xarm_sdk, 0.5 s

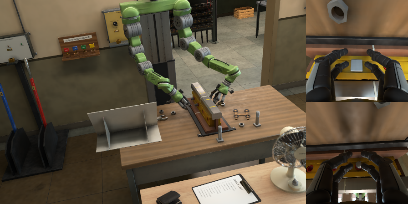R 531 79 77, 1 60 -80, -100 3 1, 20, tips 18 -18 147, 18 18 147, -18 18 146, -18 -18 147. L 529 275 64, 0 -58 -82, 100 -1 0, 44, tips 19 31 146, 18 -30 146, -18 -29 146, -18 29 146. Base. Camera 2231 -338 1099, -87 9 -48, 17 98 -12
right.set_servo_cartesian([531.0, 78.6, 76.9, 179.2, 37.2, -92.4])
right.set_gripper_position(132)
right.move_thumb(18.5, -18.0, 146.6)
right.move_index(18.4, 17.7, 146.7)
right.move_middle(-18.4, 17.9, 146.3)
right.move_ring(-18.4, -18.4, 146.8)
left.set_servo_cartesian([528.7, 274.6, 63.6, 179.7, 35.3, 89.5])
left.set_gripper_position(298)
left.move_thumb(18.6, 30.6, 146.1)
left.move_index(18.4, -29.7, 145.9)
left.move_middle(-18.4, -28.8, 145.8)
left.move_ring(-18.4, 28.6, 146.1)
base.move(0.0, 0.0, 0.0)

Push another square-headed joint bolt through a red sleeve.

right.set_servo_cartesian([547.9, -39.5, 138.0, 173.5, 29.5, -112.1])
right.move_index(18.4, 17.8, 146.6)
right.move_middle(-18.4, 18.1, 146.3)
right.move_ring(-18.4, -17.9, 146.1)
left.set_servo_cartesian([529.0, 277.4, 64.9, 179.7, 35.2, 89.5])
left.set_gripper_position(311)
left.move_thumb(18.6, 31.2, 146.8)
left.move_index(18.4, -31.2, 146.7)
left.move_middle(-18.4, -31.2, 146.6)
left.move_ring(-18.4, 31.1, 146.8)
base.move(0.0, 0.1, 0.0)
